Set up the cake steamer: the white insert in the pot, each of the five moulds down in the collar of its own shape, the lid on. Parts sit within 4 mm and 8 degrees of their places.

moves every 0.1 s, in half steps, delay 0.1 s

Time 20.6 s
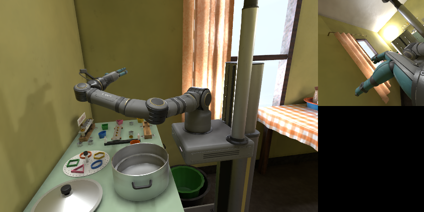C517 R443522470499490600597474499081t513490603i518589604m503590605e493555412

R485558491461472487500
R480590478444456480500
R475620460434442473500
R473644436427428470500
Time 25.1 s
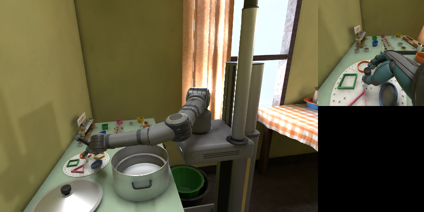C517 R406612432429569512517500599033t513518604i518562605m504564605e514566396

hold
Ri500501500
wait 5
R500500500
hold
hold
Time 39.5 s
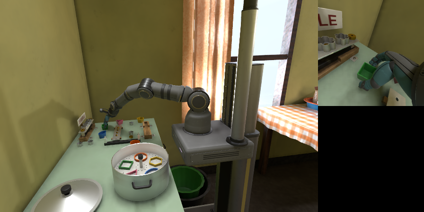C517 R397618533459591488472500596058t512504604i518574605m504575605e481543469

Rt500508500i500488500m500488500
Rt500504500i500498500m500499500
Rt501507500i500499500m500502500
hold
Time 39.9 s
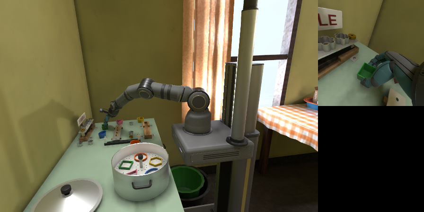C517 R397618533459591488472500596041t512512604i518566605m504566605e481543469

R500488500i500496500m500498500
R500470498t500506499i499494499
R505446488500502500500i499493499
R514424471500504500500m500497499
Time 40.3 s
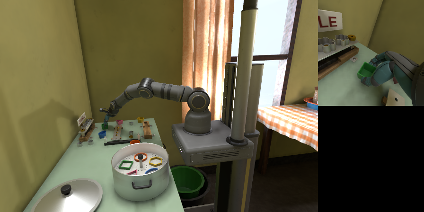C517 R397615533459591488472500596039t513515604i518566605m504566605e482540468

R528416446500506500500t500507499
R540420421500508500500
R548432402500510498500
R551444392500510498500
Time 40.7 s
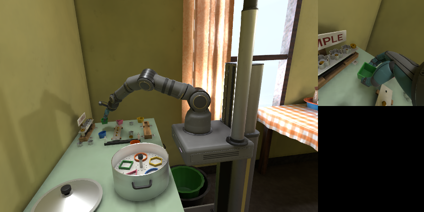C517 R402602522459590490476500597038t512514604i517565605m504566605e486525454

R553454385500510498500
R555462383500512500500
R557468381500512500500
R557472381500512498500e564494374
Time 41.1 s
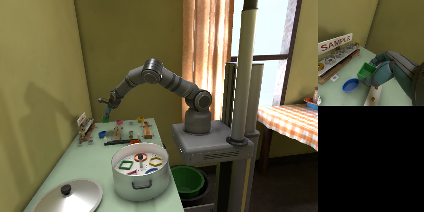C517 R412593503458590493482500598038t512514604i517565605m504566605e495517433

R557472381500512498500
R557474381500512498500
R557474381500512500500m500499500
R557476381500512500500
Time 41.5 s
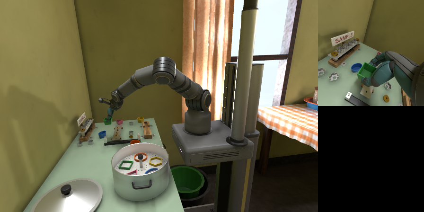C517 R422589482458591495489500599038t512514604i517565605m504566605e508518413

R555476379500512500500
R555478379500514498500
R555478379500514498500
R557480381500512500500
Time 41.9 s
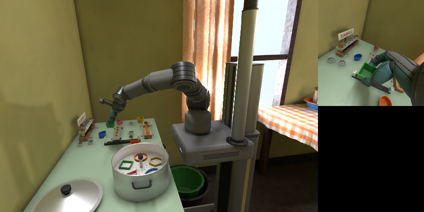C517 R432585460458591498497500600039t512514604i517565605m504566605e525524399

R557482379500512500500
R557486379500512500500
R557488379502512498500
R555492379502512498500
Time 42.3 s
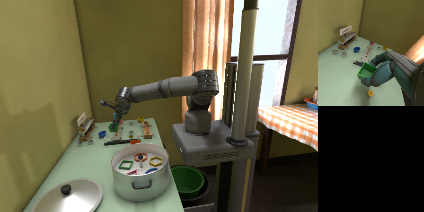C517 R443582439457590501504500600039t512514604i517565605m504566605e541530393

R557496379500510498500
R554502377500510500500
R555514379500510500500
R553528383500510500500e535540491
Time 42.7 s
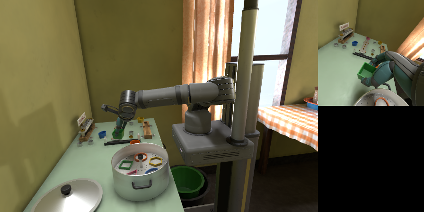C517 R453581418458591505511500599039t512514604i517565605m504566605e551535392

R546546402500508498500
R532564429500506498500
R519568458500504498500
R507558481
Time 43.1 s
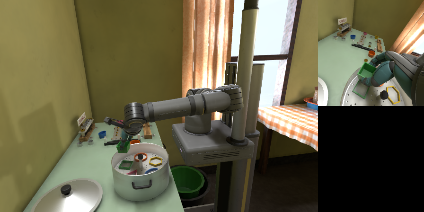C517 R461590402458591507516499599039t512514604i517565605m504566605e554542390

R502540496
hold
R500508502
hold
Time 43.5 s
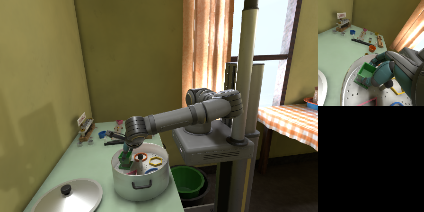C517 R461597401459591507516499599039t512514604i517565605m504566605e554544390

R498502502
hold
R498500502
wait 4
R498500502
hold
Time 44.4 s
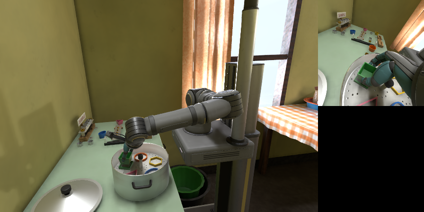C517 R461597401459591507516500599039t512514604i517565605m504566605e554544390

hold
R496506504498504502500
R494512504498506504500
R496518504
R496520502
R498520502
